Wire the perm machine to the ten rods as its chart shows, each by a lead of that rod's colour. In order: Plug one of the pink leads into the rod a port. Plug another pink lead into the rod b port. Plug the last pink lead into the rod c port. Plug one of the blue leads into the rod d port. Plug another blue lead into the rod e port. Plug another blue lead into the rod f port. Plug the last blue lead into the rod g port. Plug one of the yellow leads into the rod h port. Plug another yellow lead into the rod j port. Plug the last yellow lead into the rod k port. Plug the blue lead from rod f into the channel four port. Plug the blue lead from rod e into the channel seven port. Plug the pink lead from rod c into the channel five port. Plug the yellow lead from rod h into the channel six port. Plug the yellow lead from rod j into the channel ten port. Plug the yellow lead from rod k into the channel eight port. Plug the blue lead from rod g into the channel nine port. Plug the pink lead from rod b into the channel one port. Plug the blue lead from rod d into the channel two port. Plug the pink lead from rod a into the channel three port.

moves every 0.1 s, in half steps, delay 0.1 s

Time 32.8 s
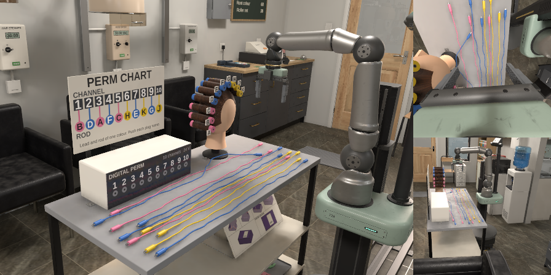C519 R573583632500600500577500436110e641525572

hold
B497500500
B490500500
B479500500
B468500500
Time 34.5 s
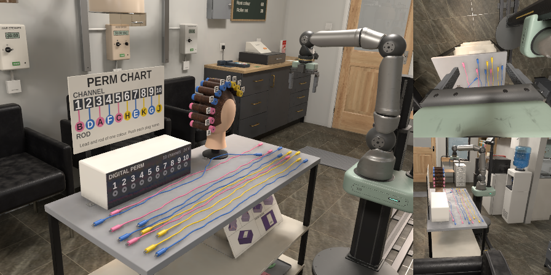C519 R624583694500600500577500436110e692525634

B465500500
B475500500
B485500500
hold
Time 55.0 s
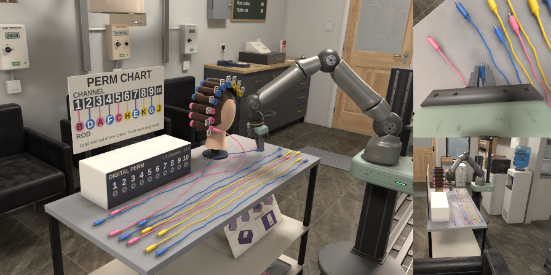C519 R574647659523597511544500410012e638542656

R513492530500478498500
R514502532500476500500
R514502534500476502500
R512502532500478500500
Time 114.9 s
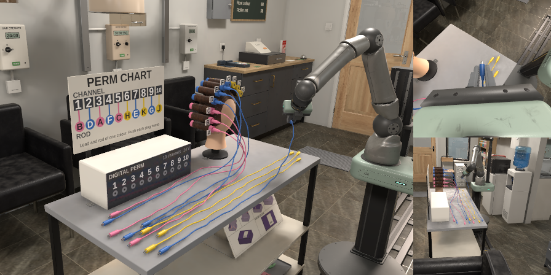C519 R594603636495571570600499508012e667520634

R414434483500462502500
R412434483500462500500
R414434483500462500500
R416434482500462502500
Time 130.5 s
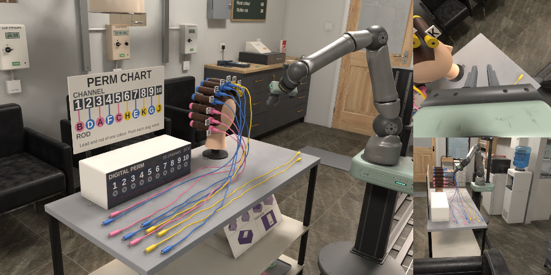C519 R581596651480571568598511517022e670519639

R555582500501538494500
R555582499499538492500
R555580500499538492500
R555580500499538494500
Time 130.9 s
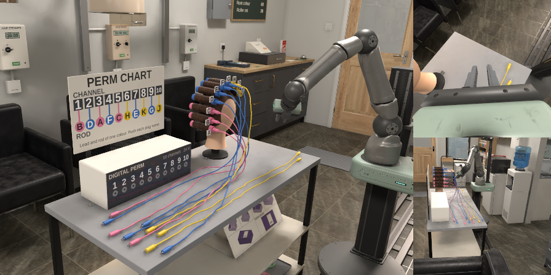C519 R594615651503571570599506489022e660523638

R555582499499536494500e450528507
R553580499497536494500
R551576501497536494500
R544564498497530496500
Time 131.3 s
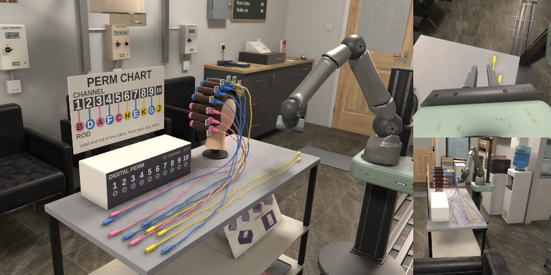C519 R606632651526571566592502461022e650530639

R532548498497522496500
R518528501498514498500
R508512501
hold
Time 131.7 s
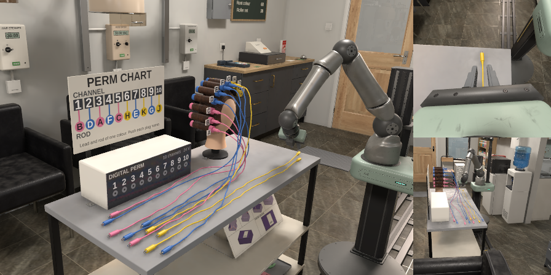C519 R612642651536571560586500448022e646532640

hold
hold
R506506511
R513514526502498500500
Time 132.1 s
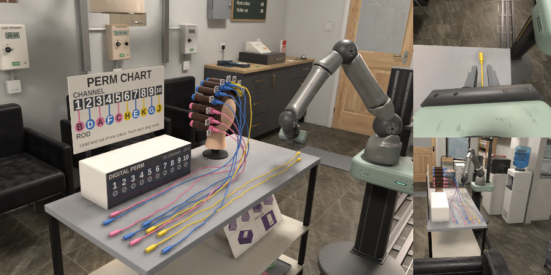C519 R613642652536571560586500448022e646532640

R519520539
R524524543
R521524539500498498500
R515524530
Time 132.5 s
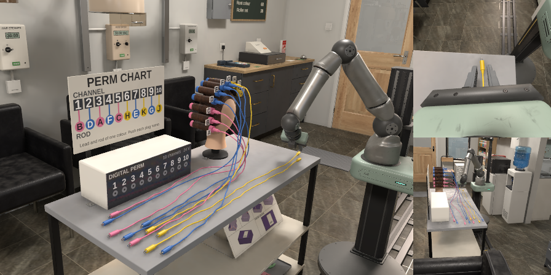C519 R617647661536570561586500449022e646532642

R509522519e490508514
R506518509
R503516504
R500516500
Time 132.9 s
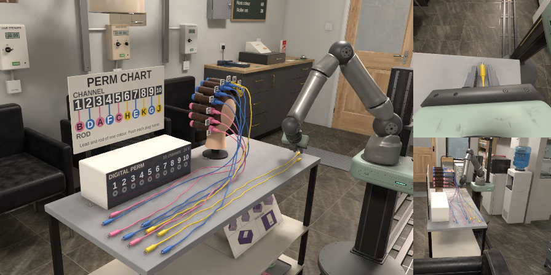C519 R619651663536570561586499450022e644534644

hold
hold
R500500500500500502478
hold
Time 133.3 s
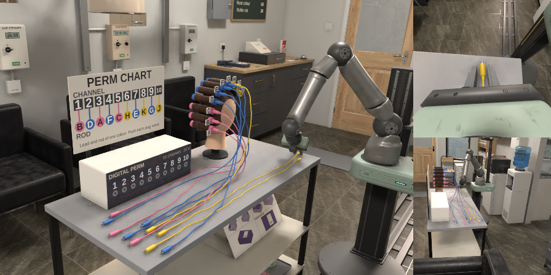C519 R618653663536571561587500450022e643535644

hold
hold
hold
hold
R500482500500494500500
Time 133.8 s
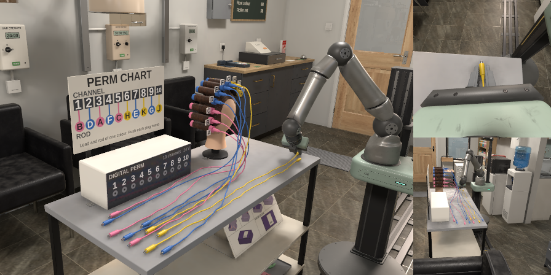C519 R618653663535571561587500450012e643535644

R500460500503486504500
R498436500503478508500
R496418499503472508500
R489412496503468508500
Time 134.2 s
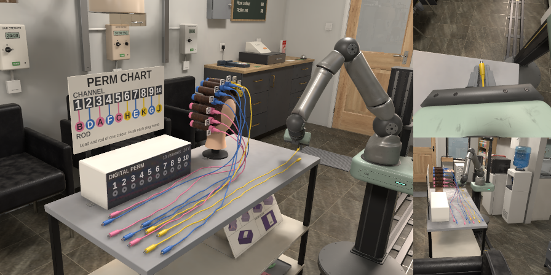C519 R618642663525571566592504461012e656525641

R478414492504466510500
R467418487504466510500
R458422483502466510500
R445428477502466510500
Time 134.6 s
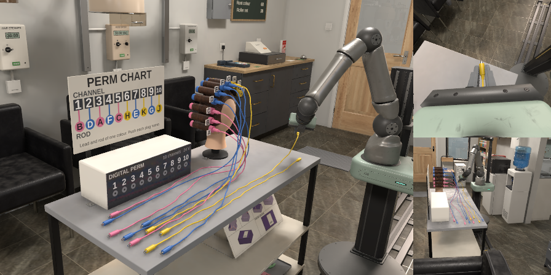C519 R612623661502570571598511486012e674517638

R438432472502466512500
R432436469500466512500
R430438470498466511500
R428438470498464511500
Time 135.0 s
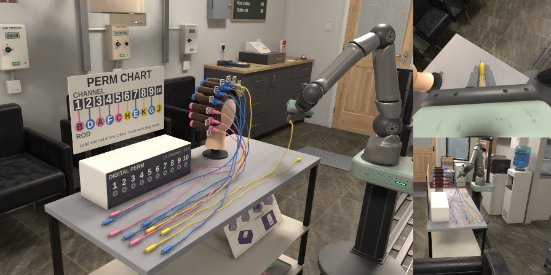C519 R599608655478569569597519512012e683515637

R430438470498464511500
R430436470496466511500
R428438470496466511500
R430436470496466511500
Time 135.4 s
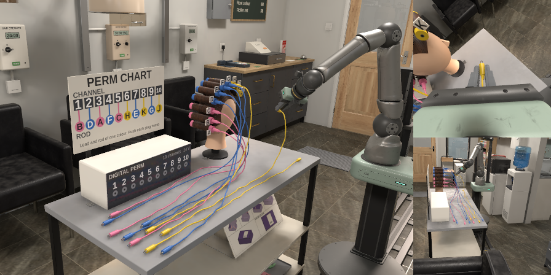C519 R583594648456568558589527536012e687514637

R430438470494466511500
R429442476494464509500
R428448484494464509500
R432462504494468509500
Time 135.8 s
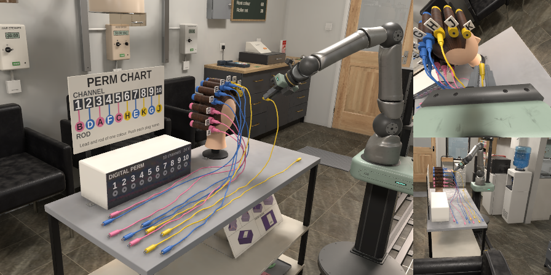C519 R567581642437567541574535557012e687514638

R435478522493470507500
R448490527493476505500
R464498525495484505500
R482502515
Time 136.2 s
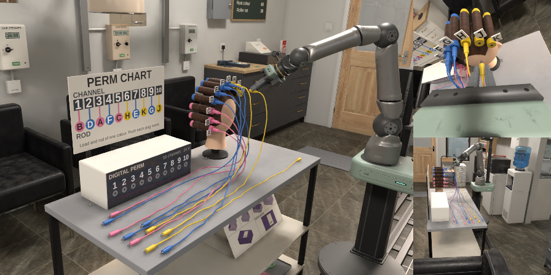C519 R554576646428565524560541569012e683515641

hold
R500500502500500500500
hold
hold
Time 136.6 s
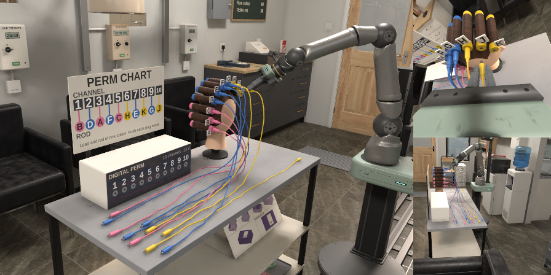C519 R553576648427564522558542570012e683515641

hold
R486500513e488504512
R474500527
R473500529
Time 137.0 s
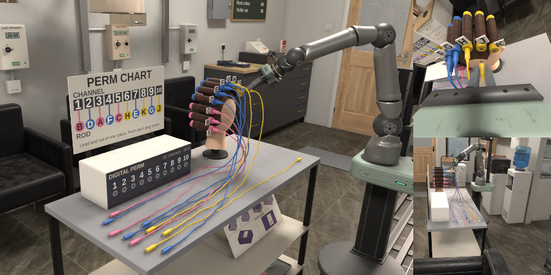C519 R551576649427564522558542570012e680516643

R477498518
R480500516
R482500515
R484500515
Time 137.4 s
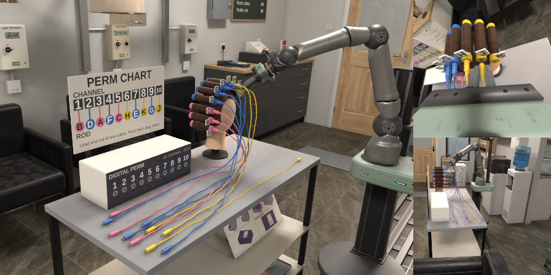C519 R546576654427565522558542570012e676517645

R482500515
R484500515500500502500
R490500510
R498500502
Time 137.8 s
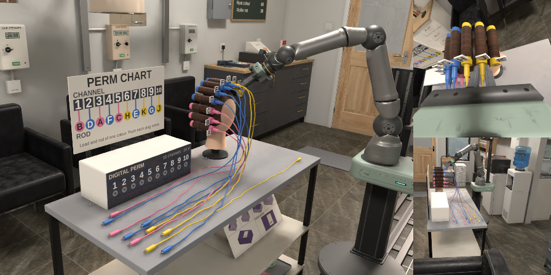C519 R544576655427565521558542570012e675517646

R504500499
R506500497
hold
hold
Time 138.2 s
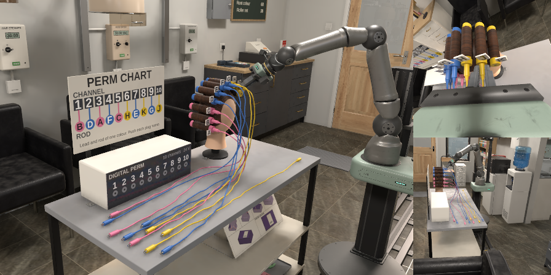C519 R545576655426564522557542570012e676517645

R506500499500500498510
hold
hold
hold
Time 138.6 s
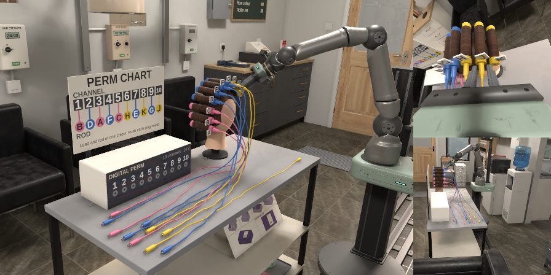C519 R545576655427564522558542570022e676517645

R508494497
R521482492
R541470493500504500500
R562462497502510500500
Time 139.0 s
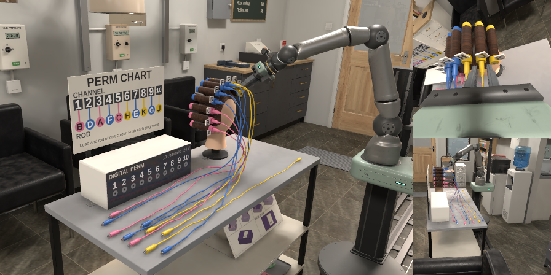C519 R549574654427565522558542570022e681515644

R572470506504518497500
R570490518505528493500
R560516518506534491500
R550536507506536491500
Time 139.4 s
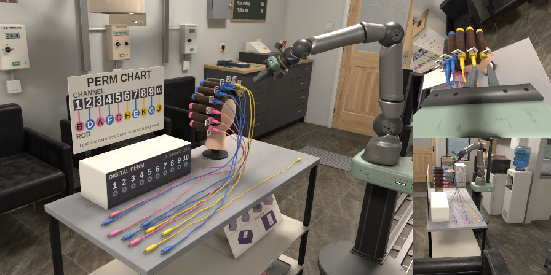C519 R564569656433566535570538560022e692513639

R544550494506536491500
R538560487505536491500
R535562480505536491500
R535564478505534491500
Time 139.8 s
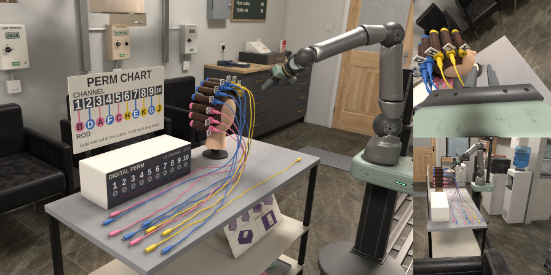C519 R573581654450568554586531540022e686514639

R535564478505534491500
R537566477504536489500
R535566478502536489500e435518501
R535566478500534490500
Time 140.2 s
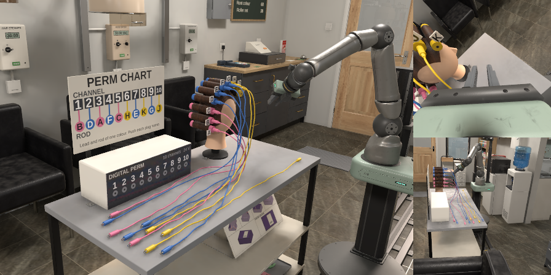C519 R581595649471569567596524517022e674517638

R535566480500534490500
R534566476500536490500
R534564476498536488500
R537564477498534488500
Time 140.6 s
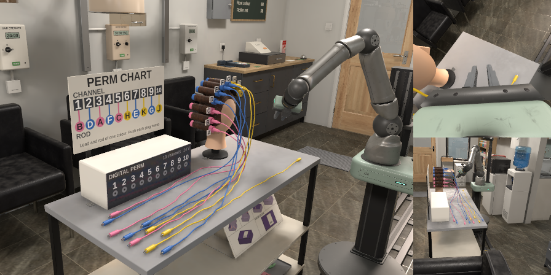C519 R589609644495570571598517491022e660523636

R537564477498534490500
R535566478498534490500
R535566478496534490500e447536499
R535566478494536491500e450536503
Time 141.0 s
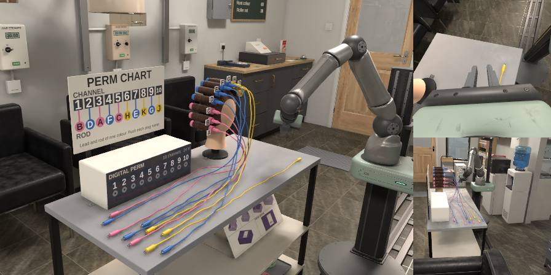C519 R597624639519570569593509465022e648531635

R535562478494534491500e456536502
R532560476495532493500
R527550481495528495500
R518536489497520494500
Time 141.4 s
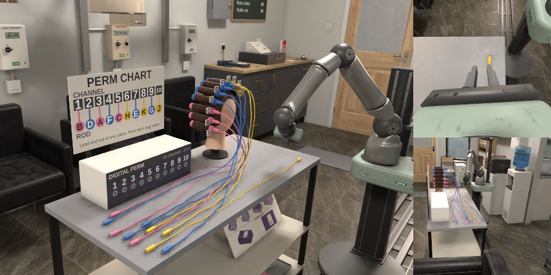C519 R604637634539571559582502443022e640538635

R511522494497512496500
R506510497
hold
hold
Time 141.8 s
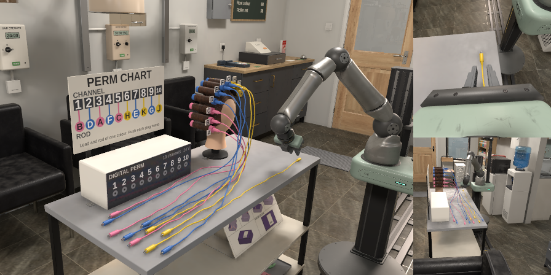C519 R606641633545571554577499436022e638540635

hold
R508506511
R518514523500498500500
R524520534
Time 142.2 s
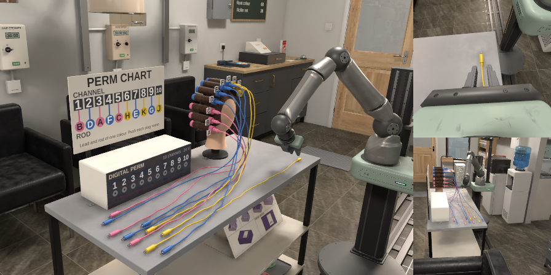C519 R608643635545571555578499437022e638539636

R527524538500498502500
R524526534
R519524525500498500500
R511522516
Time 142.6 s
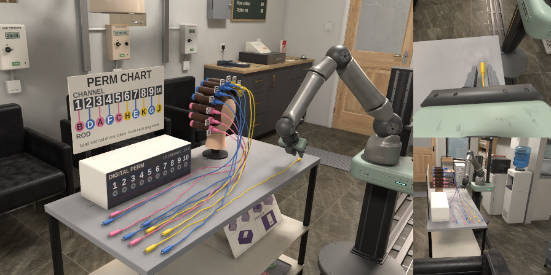C519 R613648642544571555578500438022e639538638

R505518507
R502518502
R502516502
Re493506505
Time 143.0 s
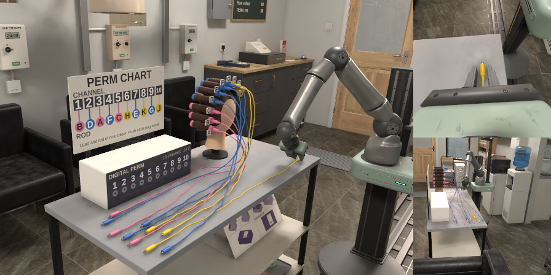C519 R614652644544571555579500438022e638540638

R500502500
hold
hold
R500500500500500500478
hold
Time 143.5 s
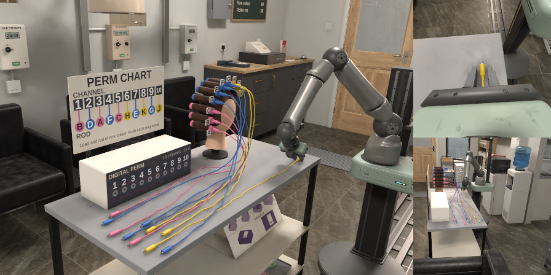C519 R614653644544571555579500438022e637540639

hold
hold
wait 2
R500486500502494502500
R498468500505486505500
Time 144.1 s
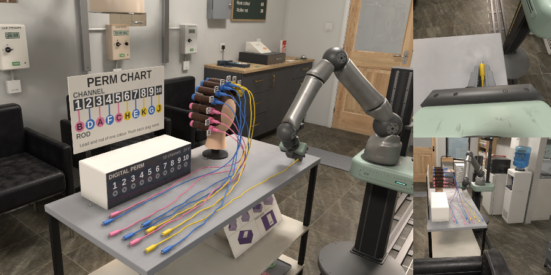C519 R614652644543571556579500439011e638539639

R500448500505478507500
R498434500506470509500
R496426501506468511500
R490426500506466511500
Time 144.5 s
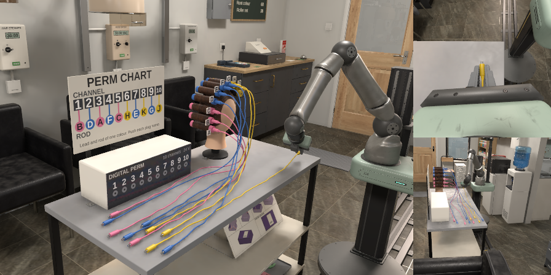C519 R614640644527571565589508455011e651529636

R480430500506466513500
R472434501504466513500
R462438503504466511500
R454440502502466514500
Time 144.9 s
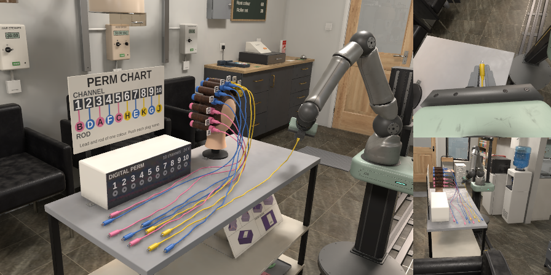C519 R609625644502570572596518480011e666521635

R447444501500466514500
R445444501500466514500
R443446502500466514500
R443446502498464514500
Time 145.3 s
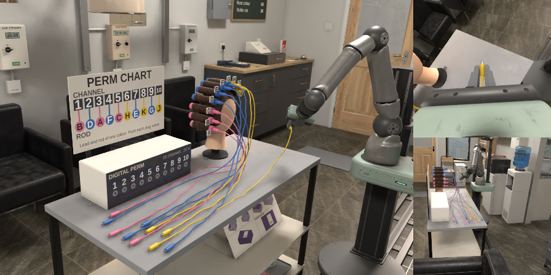C519 R597612644477568569596528505011e676517635

R443446502498464514500
R443446502498466514500
R441444500496466513500
R441444502494466513500
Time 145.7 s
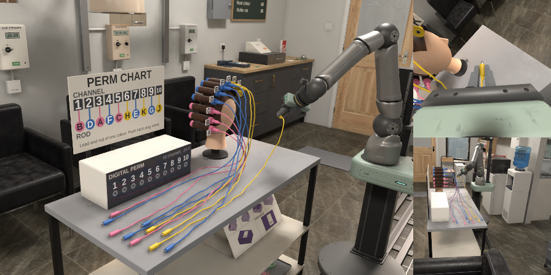C519 R585600644452565559588538529011e686514637

R443446502494466513500
R443448502492466514500
R442452506492464512500
R442460514492464510500
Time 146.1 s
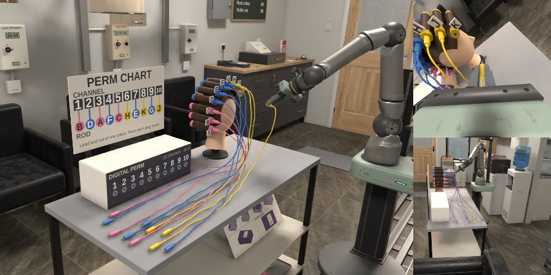C519 R572588645433562541574547549011e691513638

R441476525490466510500
R447488532490470510500
R459496532493476507500
R472498523495484505500
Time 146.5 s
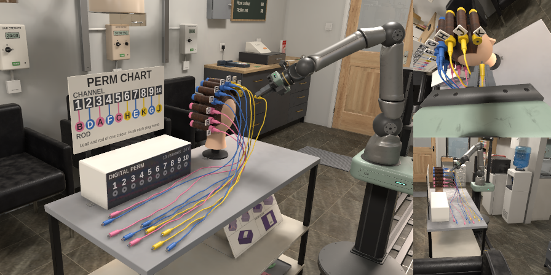C519 R560583650422559519557555561011e689514641

R484498513497492505500
hold
hold
hold
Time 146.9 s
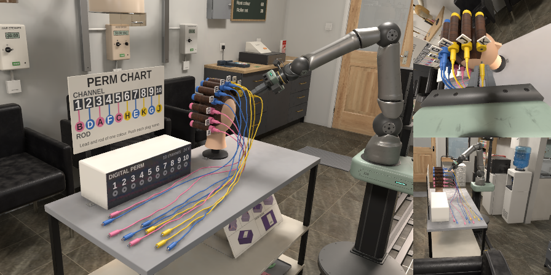C519 R557583653419557514552558563011e687514642

hold
R490502510
R477502520500500498500
R472504523
